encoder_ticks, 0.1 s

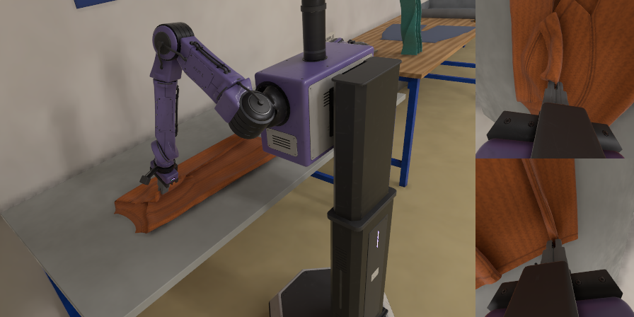R joints 80 49 74 115 -118 -75 13, 518 -162 837, 50 0 -86, 86 -1 50, 5. L joints 133 5 -16 124 -50 24 -64, 459 348 845, 42 0 -91, -91 0 -42, 4. Torso joints 763. Base. Camera -564 836 1557, 67 -55 -50, -69 -71 -13
2954,2607,2886,3354,708,1197,2201,5,3562,2103,1862,3455,1479,2318,1325,4,763,0,0,2048

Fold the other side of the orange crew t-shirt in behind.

2948,2613,2882,3365,677,1196,2220,7,3552,2087,1854,3462,1492,2358,1304,6,763,0,0,2048
